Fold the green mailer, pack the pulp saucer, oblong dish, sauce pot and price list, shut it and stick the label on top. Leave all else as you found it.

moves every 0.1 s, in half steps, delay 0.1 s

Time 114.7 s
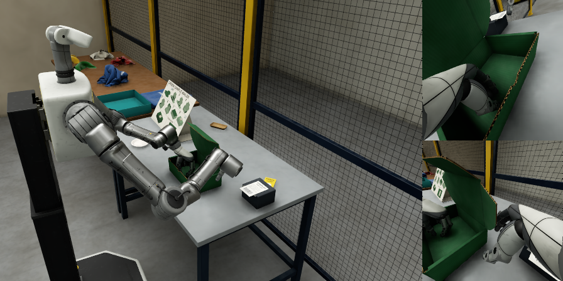C529 R514738600461584537554489583061t512513634i524591635m506589635r489589632e464699493 L469763638490599487401491508016t516466635i525433635m507434634r489457572e368708683

R462498519503498496500i501495500
R464494527503498496500
R472490532503498496500
R480490538503500496500i503499501
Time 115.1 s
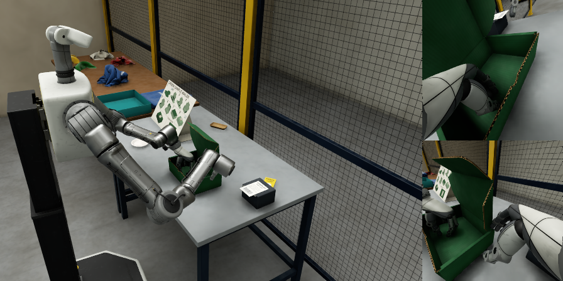C529 R508737603463585538553486583058t512513634i523586635m506589635r489589632e461702493 L469763638490599487401491508016t516466635i525433635m507434634r489457572e369708683

R487490542503500496500
R494492542503498496500i503503501
R498496533i502505500
R503504494501498502500i501505500m501501500
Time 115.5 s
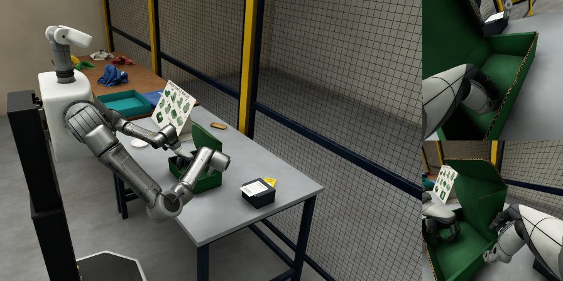C529 R506735611465585539553484583056t512513634i526584636m506587635r489589632e462703498 L469763638490599488401491508016t516466635i525433635m507434634r489457572e369708683

R510510451498498505500i500505500
R531512440495500507500i500504500
R547512453495500507500i500503499
R538506477i499501499
